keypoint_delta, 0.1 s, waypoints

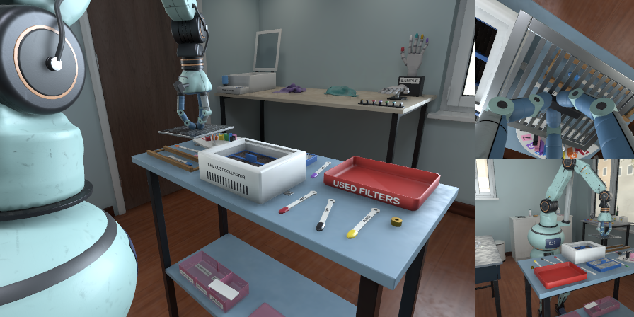R -123 181 817, -1 100 0, -70 -1 72, 7, tips 0 -12 144, 11 5 145, -10 4 145. Base. Camera 311, -1 33 94, 100 4 0

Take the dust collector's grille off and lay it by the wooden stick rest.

R450550541515500482485500514t500521487i462483465m537485468 B500499500
